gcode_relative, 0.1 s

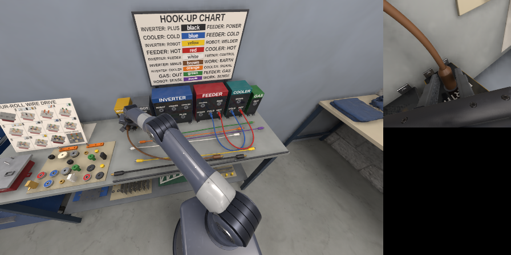R 671 493 69, 33 44 -83, -3 89 46, 32. Base. Head -8 48. Camera 20 144 718, 66 -9 -74, -14 -99 0

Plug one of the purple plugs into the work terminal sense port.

G91 G1 X-8.5 Y-8.2 Z10.7 A0.0 B0.0 C-0.2 S34.5
